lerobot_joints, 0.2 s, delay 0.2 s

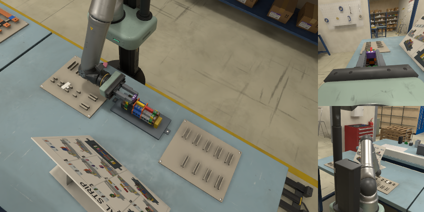R joints -45 50 -22 117 -56 -97 -159, 428 418 109, -1 100 0, 100 1 0, 27. Torso joints 478. Base. Camera 811 676 840, -48 -18 -86, -52 85 12
{"j1.pos": -45.5, "j2.pos": 50.5, "j3.pos": -22.0, "j4.pos": 117.5, "j5.pos": -56.0, "j6.pos": -96.6, "j7.pos": -158.9, "grip.pos": 24, "t1.pos": 478.1, "forward.pos": 0.0, "left.pos": 0.0, "turn_left.pos": 0.0}

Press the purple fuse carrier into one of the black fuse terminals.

{"j1.pos": -45.5, "j2.pos": 51.7, "j3.pos": -21.9, "j4.pos": 116.9, "j5.pos": -55.8, "j6.pos": -96.4, "j7.pos": -159.6, "grip.pos": 0, "t1.pos": 478.1, "forward.pos": 0.0, "left.pos": 0.0, "turn_left.pos": 0.0}
